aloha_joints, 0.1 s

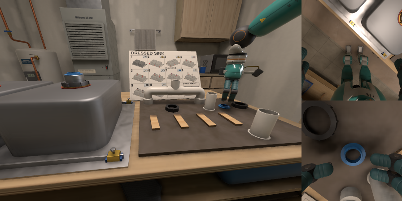R joints 72 128 -96 110 -71 56 68, 231 -595 47, 0 0 -100, -22 98 0, 49, tips 0 -34 130, 12 32 131, -12 32 131. L joints 122 46 -66 77 -68 111 -25, 468 71 349, 0 0 -100, 0 -100 0, 126, tips 0 75 145, 12 -74 147, -12 -74 147. Torso joints 465. Base. Head -46 20. Camera 172 -67 195, 65 -67 -34, -72 -70 0
[2.136, 0.798, -1.154, 1.348, -1.194, 1.931, -0.442, 1.00, 0.000, 0.075, 0.145, 0.012, -0.074, 0.147, -0.012, -0.074, 0.147, 1.262, 2.232, -1.667, 1.918, -1.234, 0.974, 1.190, 0.39, 0.000, -0.034, 0.130, 0.012, 0.032, 0.131, -0.012, 0.032, 0.131, 0.465, 0.000, 0.000, 0.000, -0.800, 0.349]

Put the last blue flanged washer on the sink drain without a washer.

[2.135, 0.798, -1.154, 1.348, -1.194, 1.931, -0.442, 1.00, 0.000, 0.075, 0.145, 0.012, -0.074, 0.147, -0.012, -0.074, 0.147, 1.251, 2.220, -1.677, 1.918, -1.243, 0.950, 1.197, 0.39, 0.000, -0.034, 0.130, 0.012, 0.032, 0.131, -0.012, 0.033, 0.131, 0.465, 0.000, 0.000, 0.000, -0.800, 0.348]
